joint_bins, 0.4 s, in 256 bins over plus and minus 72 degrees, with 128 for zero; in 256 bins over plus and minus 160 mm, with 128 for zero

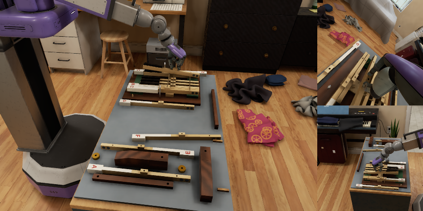R joints -4 70 79 -3 -41 5, 659 52 108, -13 -1 -99, 99 1 -13, 2, tips 15 31 122, 15 64 122, 7 32 69, -8 29 64, -17 31 56. Torso joints 688. Base. Camera 697 -987 663, -9 79 -61, 99 12 0

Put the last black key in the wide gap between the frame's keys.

128 123 116 127 142 129 0 128 128 128 128 128 128 128 128 128 128 128 128 128 128 128 128 128 128 128
